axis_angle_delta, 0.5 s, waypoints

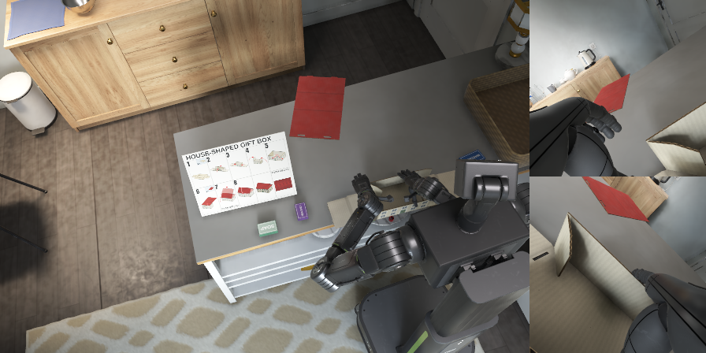R 408 -81 809, -3 1 -100, 100 -6 -3, 81, tips 13 -32 89, 22 121 81, 4 129 85, -15 124 80, -32 104 71. L 463 83 866, 27 -20 -94, -96 5 -28, 56, tips 13 -5 105, 17 -73 105, 4 -74 105, -11 -74 102, -23 -75 91. Base. Camera -323 552 2518, 51 -6 -86, -30 -95 -12

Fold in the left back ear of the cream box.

right position: -0.1 0.0 -0.5; rotation: -0.93 -0.37 0.04 0.3; thumb: -0.1 0.1 0.1; index: -0.1 -0.5 0.6; middle: 0.0 0.0 0.0; ring: 0.0 0.2 -0.3; little: 0.0 0.0 0.0
left position: -6.3 11.5 -3.1; rotation: -0.09 -0.77 0.63 19.1; gripper: 5.6; thumb: 0.0 0.0 0.0; index: 0.0 0.1 0.0; middle: 0.1 0.0 0.0
base: 0.0 0.0 0.0
